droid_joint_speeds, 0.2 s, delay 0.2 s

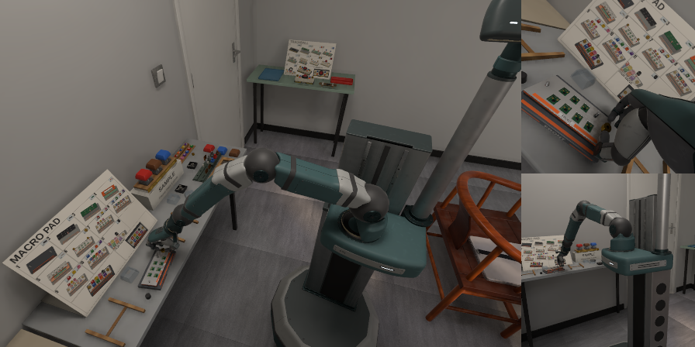R joints 70 63 75 5 5, 311 -654 777, 5 1 -100, 27 -96 0, 12, tips 17 28 106, 17 67 108, 6 44 74. Torso joints 617. Base. Camera 696 -69 1691, -69 -31 -65, -41 91 1

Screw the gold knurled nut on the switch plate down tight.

[-0.06, -0.04, 0.18, -0.35, -1.26, 0.87, 0.000, 0.000, 0.000, 0.000, 0.000, 0.000, 0.000, 0.000, 0.000, 0.000, 0.000, 0.000, 0.00]
